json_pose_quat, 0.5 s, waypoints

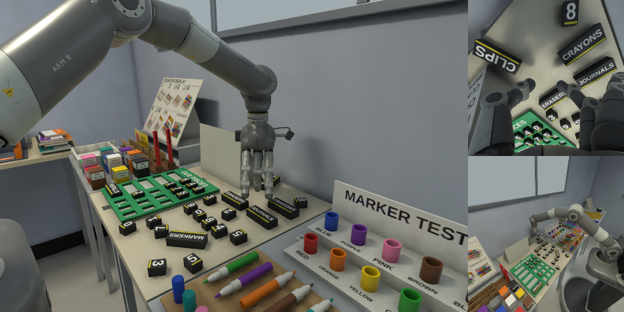R 726 89 917, -2 -1 -100, -75 -66 2, 41, tips 0 -33 176, 30 122 160, 0 31 178, -30 124 157. Base. Camera 152 -437 1253, 64 70 -32, 73 -68 -3
{"arm": {"position": [0.726, 0.089, 0.917], "rotation": [0.006, 0.912, -0.410, -0.006], "gripper": 0.041, "thumb": [0.000, -0.033, 0.176], "index": [0.030, 0.122, 0.160], "middle": [0.000, 0.031, 0.178], "ring": [-0.030, 0.124, 0.157]}, "base": [0.000, 0.000, 0.000]}

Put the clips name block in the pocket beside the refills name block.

{"arm": {"position": [0.757, 0.090, 0.919], "rotation": [0.000, 0.856, -0.516, -0.002], "index": [0.030, 0.126, 0.156], "middle": [0.000, 0.030, 0.178]}}
